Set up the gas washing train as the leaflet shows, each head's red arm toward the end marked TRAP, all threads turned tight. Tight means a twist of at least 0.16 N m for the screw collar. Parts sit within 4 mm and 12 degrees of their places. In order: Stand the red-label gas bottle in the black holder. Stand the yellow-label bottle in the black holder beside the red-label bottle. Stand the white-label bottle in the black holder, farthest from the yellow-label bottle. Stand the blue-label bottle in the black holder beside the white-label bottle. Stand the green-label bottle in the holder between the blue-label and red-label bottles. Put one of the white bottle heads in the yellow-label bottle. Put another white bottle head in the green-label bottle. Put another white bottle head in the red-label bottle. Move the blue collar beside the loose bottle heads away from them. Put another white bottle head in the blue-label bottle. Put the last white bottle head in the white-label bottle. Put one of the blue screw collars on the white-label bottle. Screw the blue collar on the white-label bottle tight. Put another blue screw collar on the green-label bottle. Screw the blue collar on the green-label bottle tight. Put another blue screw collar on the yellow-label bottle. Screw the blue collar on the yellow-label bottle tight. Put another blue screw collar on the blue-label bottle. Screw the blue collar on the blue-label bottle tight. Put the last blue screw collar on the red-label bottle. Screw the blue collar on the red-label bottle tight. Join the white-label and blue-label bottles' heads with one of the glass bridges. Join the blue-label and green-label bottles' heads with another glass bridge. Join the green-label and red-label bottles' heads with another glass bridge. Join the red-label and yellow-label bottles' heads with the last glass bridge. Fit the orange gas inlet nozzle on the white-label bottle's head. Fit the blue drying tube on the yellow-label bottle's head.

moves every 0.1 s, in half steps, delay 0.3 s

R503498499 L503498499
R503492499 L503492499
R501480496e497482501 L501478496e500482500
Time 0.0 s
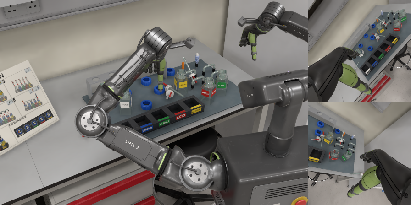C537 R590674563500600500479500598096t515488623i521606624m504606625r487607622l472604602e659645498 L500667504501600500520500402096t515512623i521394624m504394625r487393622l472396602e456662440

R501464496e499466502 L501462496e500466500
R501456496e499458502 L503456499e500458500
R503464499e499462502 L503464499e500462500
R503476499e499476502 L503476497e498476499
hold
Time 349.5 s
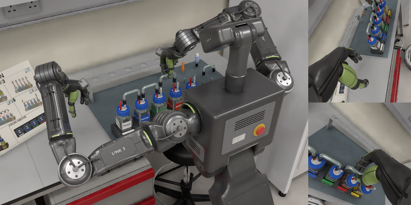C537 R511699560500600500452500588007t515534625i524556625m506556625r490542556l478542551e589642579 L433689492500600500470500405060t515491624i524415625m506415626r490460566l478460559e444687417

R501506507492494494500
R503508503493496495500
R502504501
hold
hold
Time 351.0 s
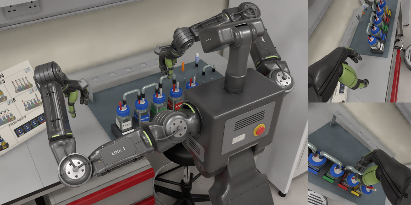C537 R511700561505600494448508585007t515534624i524556625m506556626r490543556l478542551e590645580 L432689492500600500470500405060t515491624i524415625m506415626r490460566l478460559e444687417

R503514499503500499500
R504518500
R504518500
R503510499
hold
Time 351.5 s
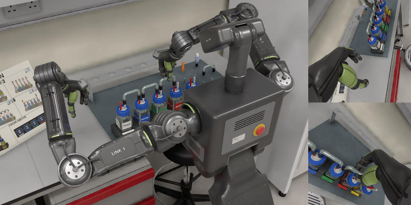C537 R511704561508600497449507586007t515534624i524556625m506556626r490543556l478542551e587645580 L432689492500600500470500405060t515491624i524415625m506415626r490460566l478460559e444687417

hold
Rt500509497i500497499m499495497
Rt500503499i500499500m500498499
Rt500499500i500501500m500501500
Rt500497500i500503500m500503500
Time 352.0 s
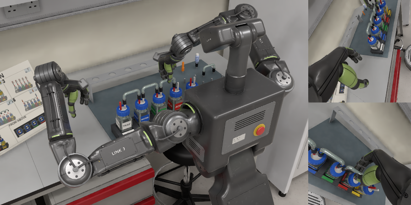C537 R511706561508600497449507586007t515534624i524556625m506556626r490543556l478542551e587647580 L432689492500600500470500405060t515491624i524415625m506415626r490460566l478460559e444687417

Rt500495500i500505500m500505500
Rt500490500i500511500m500513500r500498504l501498502
Rt500494500i500509500m500510500r500499503l500498505
Rr500498507l500499504
Rm500501500r500499504l500499503
Rl500500502
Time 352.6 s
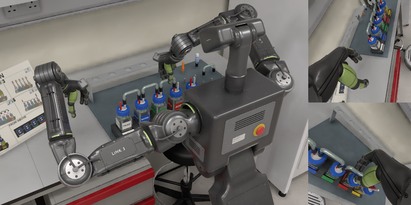C537 R511706561508600497449507586020t515528624i524562625m506563626r490542556l478541551e587647580 L432689492500600500470500405060t515491624i524415625m506415626r490460566l478460559e444687417

Rr500500502
Rt500501500r500500502l500500502
R503492499r500500502
R502464501r500500502l501500502
R504442506r500500502
R521456536
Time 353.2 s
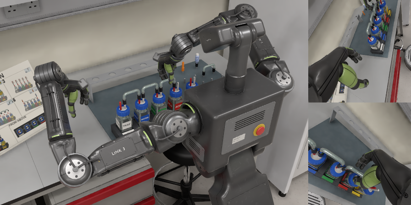C537 R511706561508600497449507586029t515525624i524568625m506569625r490540564l478540557e587647580 L432689492500600500470500405060t515491624i524415625m506415626r490460566l478460559e444687417

R544488568499500502500e566508518
R560520588
R565538595501500503500
R565544595
R564544592501500503500
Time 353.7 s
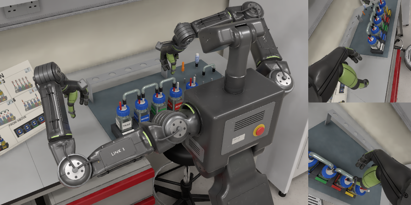C537 R515698568507600496449507586028t515525624i524568625m506569625r490540566l479540559e595645581 L432689492500600500470500405060t515491624i524415625m506415626r490460566l478460559e444687417

R562544591503502503500e580542507
R565546595e574538500
R565544595503500503500e571542497
R565544595e566544494
R565544595501502503500e554534491
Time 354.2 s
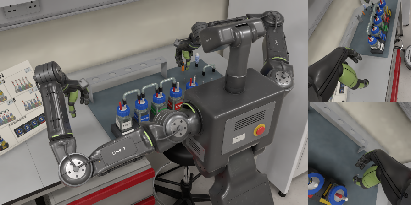C537 R531710595505600497450505586028t515525624i524568625m506569625r490540566l479540559e619657587 L432689492500600500470500405060t515491624i524415625m506415626r490460566l478460559e444687417

R565544595501502503500
R565542595503500503500
R565544595
R563544594503502503500
R562542591
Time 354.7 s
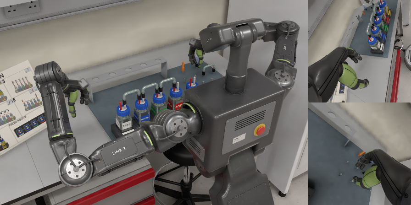C537 R548722621503600498450504587028t515525624i524568625m506569625r490540566l479540559e636668585 L432689492500600500470500405060t515491624i524415625m506415626r490460566l478460559e444687417

R557536580e502516501
R544528563e500512500 L503498499
R524512535504500502500e497508503
R509502510
hold
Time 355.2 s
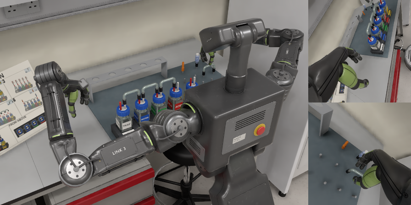C537 R565735646501600498450502587028t515525624i524568625m506569625r490540566l479540559e641675584 L432689492500600500470500405060t515491624i524415625m506415626r490460566l478460559e444687417

hold
hold
hold
R499498497
hold
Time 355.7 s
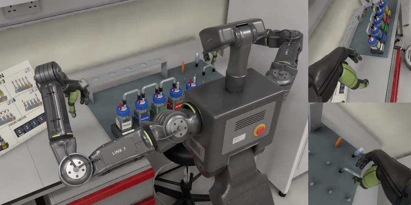C537 R568737651501600500450500587028t515525624i524568625m506569625r490540566l479540559e641676584 L432689492500600500470500405060t515491624i524415625m506415626r490460566l478460559e444687417

R499498497
hold
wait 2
R503512499
R503524499
R504530500
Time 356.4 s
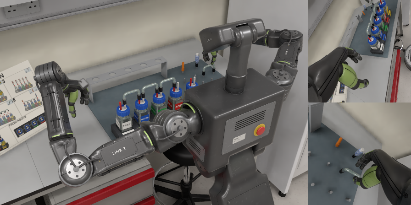C537 R567737651501600500450500587028t515525624i524568625m506569625r490540566l479540559e641676584 L432689492500600500470500405060t515491624i524415625m506415626r490460566l478460559e444687417

R503526499
R503516499
hold
hold
hold
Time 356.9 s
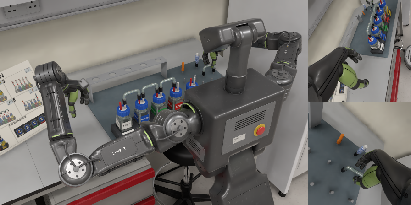C537 R568743651501600500450501587028t515525624i524568625m506569625r490540566l479540559e640679584 L432689492500600500470500405060t515491624i524415625m506415626r490460566l478460559e444687417

hold
R501498498t500505500i500496500m500495500
hold
Rt500505500i500496500m500494500
Rt500504500i500496500m500494500
Rt500504500i500496500m500494500
Rt500504500i500496500m500494500
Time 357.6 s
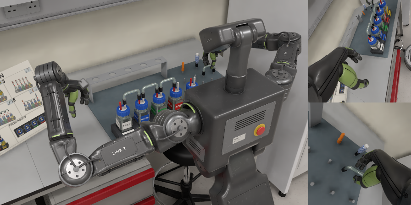C537 R568743651501600500450500587022t515529624i524565625m506565626r490540566l479540559e640679584 L432689492500600500470500405060t515491624i524415625m506415626r490460566l478460559e444687417

Rt500504500i500496500m500494500
Rt501500500i500496500m500499499
Ri500495500
Rt500500499i500495500m500500499
Rt500503500i499500500m500499500
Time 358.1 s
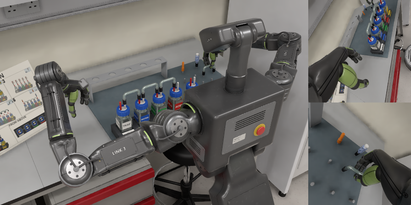C537 R568743651501600500450500587010t515534625i524559625m506557626r490540566l479540559e640679584 L432689492500600500470500405060t515491624i524415625m506415626r490460566l478460559e444687417

Rt500508498i499499499m500497499r500500499
Rt501513497i499497498m500495498r500500497l500500497
Rt501513496i499495498m499494497
R503492499i499494498r500500497
R503462499m499493497r500500497l501501498
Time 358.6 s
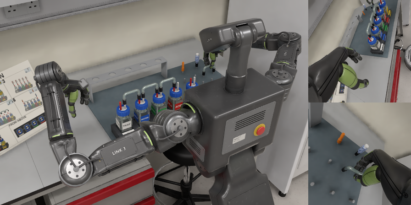C537 R568744651501600500450500587009t515533625i524557626m506557625r490540566l479540559e640679584 L432689492500600500470500405060t515491624i524415625m506415626r490460566l478460559e444687417

R501426498r500500497l501501498
R501394494r500500497l501501498e504460495
R498378486r500500497l500500498e502454495
R485386460e503458493
R469406432m500494498r500501498l500500498e503466493
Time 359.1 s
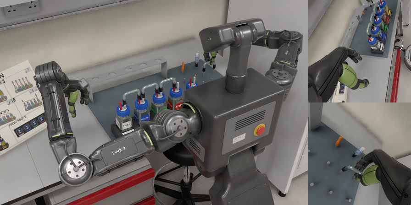C537 R568736651501600500450500587007t515535624i524557625m506556625r490540561l479540555e641677584 L433689492500600500470500405060t515491624i524415625m506415626r490460566l478460559e444687417

R455434408499500502500e503470493
R449462392
R448476385r499501499l500501499
R447478382
R444480384e466470507
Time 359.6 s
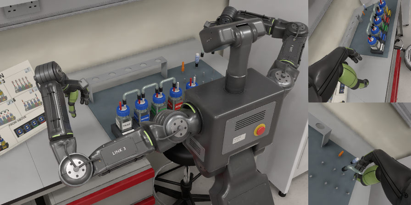C537 R561709637500600500450500587007t515535624i524557625m506557625r491541558l479541552e643666581 L433689492500600500470500405060t515491624i524415625m506415626r490460566l478460559e444687417

R444480384r500501499e455462508
R445480382498502499500e446460509
R446480384e435460508
R446480384e425456506
R449480388e419450499
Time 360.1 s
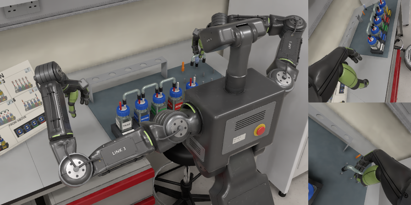C537 R546703606500600501451499587007t515535624i524557625m506557626r490542557l478542551e637659582 L432689492500600500470500405060t515491624i524415625m506415626r490460566l478460559e444687417

R459486405
R469494427
R484496458
hold
hold
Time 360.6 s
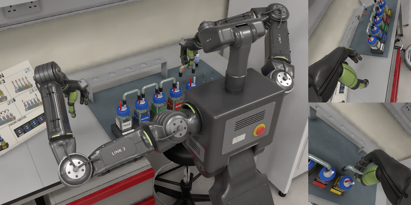C537 R532699576500600501452500587007t515535624i524557625m506557626r490542556l478542551e617647583 L432689492500600500470500405060t515491624i524415625m506415626r490460566l478460559e444687417

hold
hold
hold
R501504498501498498500
R500510500500496496500
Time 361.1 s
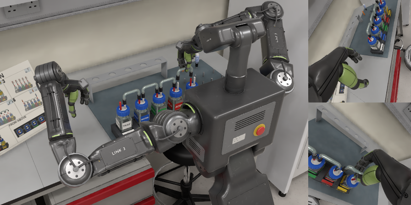C537 R530698571500600500451500587007t515535624i524557625m506557626r490542556l478542551e612645582 L433689492500600500470500405060t515491624i524415625m506415626r490460566l478460559e444687418

R502512501500496496500
R504512500
R504516500501498498500
R503518499
R503518499
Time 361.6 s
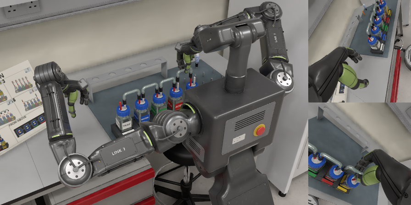C537 R529700571503600500450501586007t515535624i524557625m506557626r490542556l478542551e611646583 L432689492500600500470500405060t515491624i524415625m506415626r490460566l478460559e444687417

R503518497
R503512497t501510497m499493497r500501499
R503504499
hold
hold
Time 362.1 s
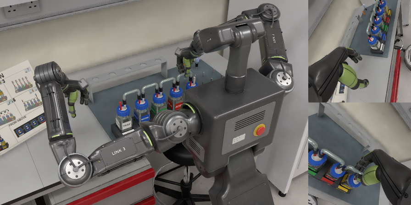C537 R529705571503600500449502586007t515535624i524557625m506556626r490542556l478542551e610648584 L432689492500600500470500405060t515491624i524415625m506415626r490460566l478460559e444687417

Rt500506498i499497499m500497498 L485498485500498500500
Rt500501500i500501500m501500500 L466500468500496500500
Rt500498500i500502500m500502500 L457500459500496500500
R503492499t500496500i500504500m500504500 L462500463
R503460499t500490500i500511500m499512500r500499502l500499501 L479498478
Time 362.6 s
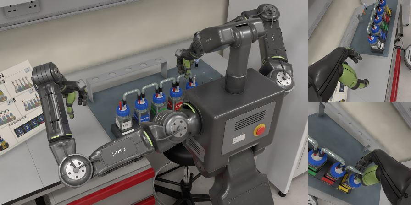C537 R529706571503600500449502586007t515534624i524556625m506556625r490543556l478542551e610648584 L430689490500600500471500404060t515491624i524415625m506415626r490460566l478460559e444687417

R503436508m500511500r500496503l501497503
R505462548t500495500m500507500r500498506l500498505e521496496
R508508591499500502500r500499504e535526509
R511540614r500500503l500500502e537546516
R511554619501502503500r500500502l501500502e529552517
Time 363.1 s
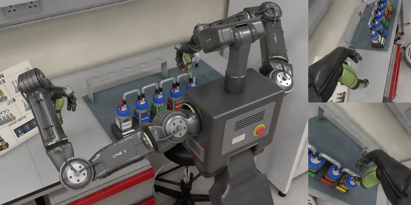C537 R529698573503600500449501586028t515525625i524567625m506568625r490540558l479539553e611646583 L423690484500600500472500404060t515491624i524415625m506415626r490460566l478460559e445689416

R510558620r500500502e522548514
R509558618r500500502l500500502 L502498496500498500500
R510558616501500503500r500500502l500500502
R511558619r500500502
R510558620r500500502
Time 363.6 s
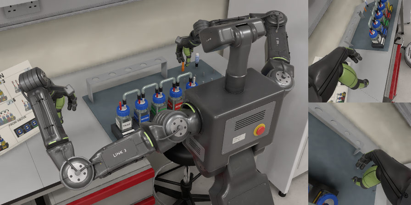C537 R531710604503600499450502586029t515525625i524568625m506568625r490540563l479539557e620656586 L423690484500600500472500404060t515491624i524415625m506415626r490460566l478460559e445689416

R511560619503502503500e478534510
R509558618
R508554615
R507550602
R507540582
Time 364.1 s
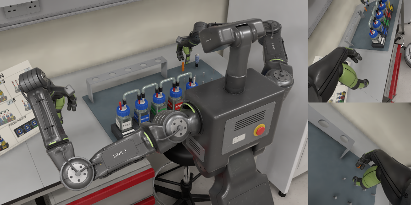C537 R533727636502600499450501587029t515525625i524568625m506568625r490540566l479539559e618668589 L423690484500600500473500404060t515491624i524415625m506415626r490460566l478460559e445689416

R504522545 L503498499
R501504513
hold
hold
R501514498501500503500
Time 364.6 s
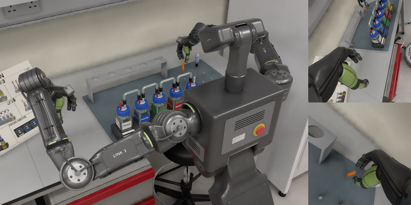C537 R534738657501600499450501587029t515525625i524569625m506568625r490540566l479539559e608678591 L423690484500600500473500404060t515491624i524415625m506415626r490460566l478460559e445689416

R500528500
R500534500e493510501
R501530498
R501518498
hold
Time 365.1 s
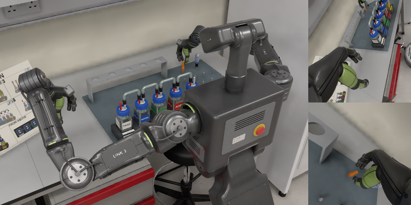C537 R534741657500600500450500587029t515525625i524569625m506568625r490540566l479539559e608680591 L423690484500600500473500404060t515491624i524415625m506415626r490460566l478460559e445689416

hold
hold
hold
hold
R504498500
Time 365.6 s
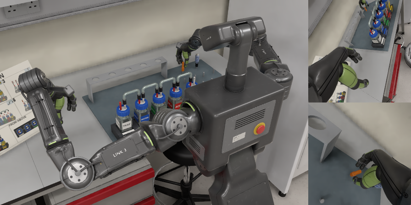C537 R533745657500600500450500587029t515525625i524569625m506568625r490540566l479539559e607681591 L423690484500600500473500404060t515491624i524415625m506415626r490460566l478460559e445689416

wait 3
Rt500506500i500495500m501495500
hold
Rt500506500i500495500m500495500
Rt500505500i500495500m500495500
Rt500505500i500495500m500495500
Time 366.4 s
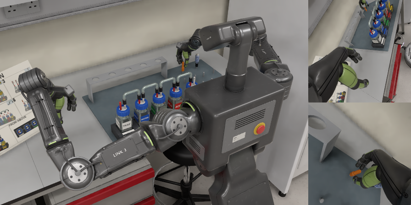C537 R534745657500600500450500587024t515527625i524566625m506566625r490540566l479539559e607681591 L423690484500600500473500404060t515491624i524415625m506415626r490460566l478460559e445689416

Rt500505500i500495500m500495500
Rt500505500i500495500m500495500
Rt500505500i500495500m500495500
Rt500501500m500494500
Rt500504499i499498499m500498499
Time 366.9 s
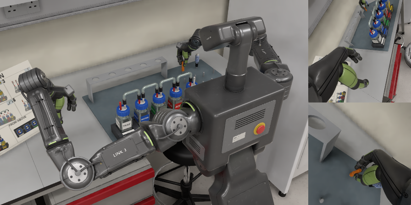C537 R534745657500600500450500587008t515535625i524558625m506558626r490540566l479539559e607681591 L423690484500600500473500404060t515491624i524415625m506415626r490460566l478460559e445689416

Rt501507498i499498499r500500498l500500499
Rr500500497l500500498
R503480499l501500497
R503446497t500505498m499498499r500500497
R505410498
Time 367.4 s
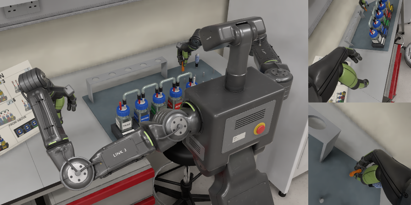C537 R534745657500600500450500587005t515537625i524557626m507556626r490540565l479539559e607681591 L423690484500600500473500404060t515491624i524415625m506415626r490460566l478460559e445689416

R505384498r500501498l500501499
R503372497e498442495
R502370496e493438490
R497374488
R489380475500498500500
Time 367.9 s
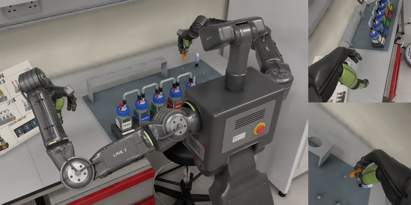C537 R534724657500600500450499587004t515537624i524557626m506556625r490541561l479540556e609674591 L423690484500600500473500404060t515491624i524415625m506415626r490460566l478460559e445689416

R476398450500494500500
R460426421500490500500
R448458400500488500500e496466489
R442482393500488500500e491472491
R439496390498488499500e484480493
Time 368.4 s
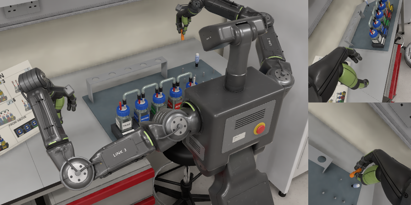C537 R529693649500600501448499585004t514537624i524557626m506556625r490541561l479540555e608659588 L423690484500600500473500404060t515491624i524415625m506415626r490460566l478460559e445689416

R439498390498486499500e476484494
R440498388500486500500e468484493
R442498389499486502500e465484491
R440500388497486501500e455484489
R439498390498486499500e446482485
